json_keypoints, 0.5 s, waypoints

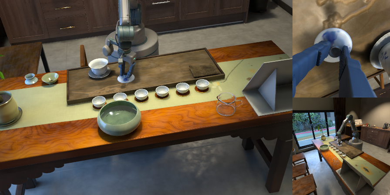R 347 -234 30, -16 -9 -98, -85 -50 18, 26. Base. Camera 1690 -800 977, -70 36 -61, 50 86 -6
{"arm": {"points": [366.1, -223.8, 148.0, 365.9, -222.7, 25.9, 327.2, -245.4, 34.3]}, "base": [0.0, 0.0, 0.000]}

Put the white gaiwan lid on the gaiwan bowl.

{"arm": {"points": [360.0, -229.6, 222.5, 354.9, -231.2, 101.5, 325.8, -247.7, 107.7]}}
